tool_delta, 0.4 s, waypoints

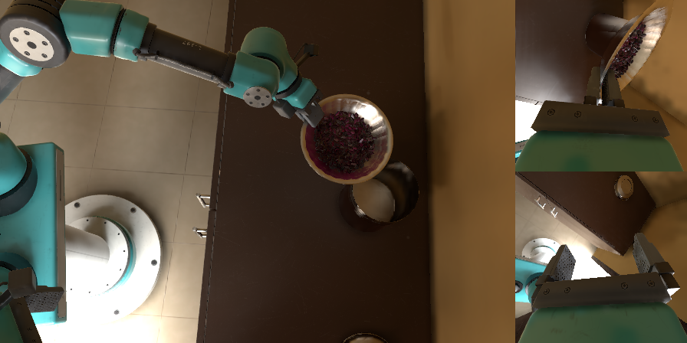R -258 647 -45, 63 77 4, 59 -44 -68, 94. L 119 920 362, 57 74 -35, 58 -66 -47, 8. Camera 2017, 0 97 25, 100 0 0

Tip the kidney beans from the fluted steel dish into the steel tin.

R500500500500500500500 L557544534511518511492
